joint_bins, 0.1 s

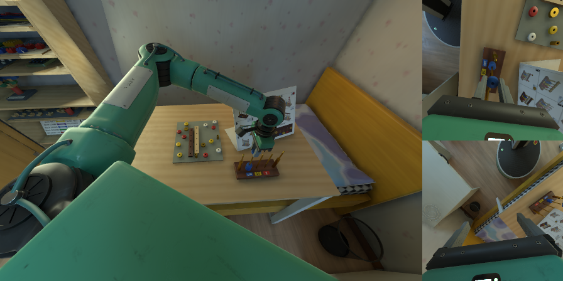R joints 7 113 20 120 -56 100 -144, 375 -419 463, 0 0 -100, 0 100 0, 110. L joints 96 22 -104 108 92 -77 27, 500 23 178, 0 0 -100, 85 53 0, 26. Torso joints 673. Base. Head 27 51. Camera 122 33 658, 56 29 -78, 45 -89 0

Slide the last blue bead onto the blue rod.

128 128 128 128 128 128 128 255 127 128 127 128 126 129 128 0 128 128 128 128 128 128
